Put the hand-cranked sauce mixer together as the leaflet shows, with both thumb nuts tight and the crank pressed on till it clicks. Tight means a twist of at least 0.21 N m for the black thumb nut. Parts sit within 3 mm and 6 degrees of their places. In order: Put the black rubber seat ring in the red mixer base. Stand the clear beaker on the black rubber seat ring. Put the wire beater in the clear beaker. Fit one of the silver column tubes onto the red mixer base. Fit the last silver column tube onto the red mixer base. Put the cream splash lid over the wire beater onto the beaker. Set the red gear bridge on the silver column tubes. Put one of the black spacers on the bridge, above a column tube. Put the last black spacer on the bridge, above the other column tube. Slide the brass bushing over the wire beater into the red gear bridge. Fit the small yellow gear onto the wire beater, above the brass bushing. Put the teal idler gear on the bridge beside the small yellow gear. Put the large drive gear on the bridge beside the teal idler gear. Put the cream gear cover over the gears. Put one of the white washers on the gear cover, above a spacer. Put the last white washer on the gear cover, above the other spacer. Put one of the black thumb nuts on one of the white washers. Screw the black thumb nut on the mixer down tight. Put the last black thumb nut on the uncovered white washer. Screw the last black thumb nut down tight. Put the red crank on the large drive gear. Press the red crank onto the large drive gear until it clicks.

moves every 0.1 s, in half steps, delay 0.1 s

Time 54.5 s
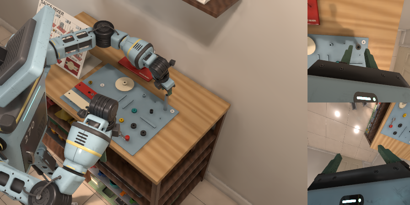C550 R473768415500600501515499599110e438747355 L532826533523595521565501424036e455766564

hold
hold
L505520505
L509540509
L507544507
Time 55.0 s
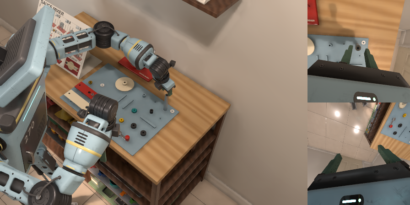C550 R473768415500600501515499599110e438747355 L533830534523595521565501424036e456768564

L503536504
L500532500
L500532498
L500524500
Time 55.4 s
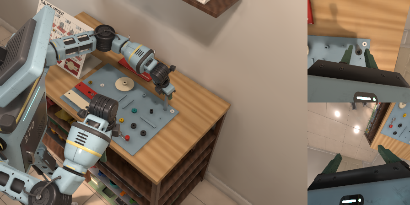C550 R473768415500600501515499599110e438747355 L533837534523595521565501424036e456770563

L500516502
hold
hold
L500498498498502500475
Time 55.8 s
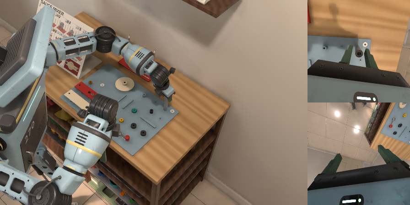C550 R473768415500600501515499599110e438747355 L534840534523595521565501424036e456772563

hold
L500500500500500500500
hold
hold
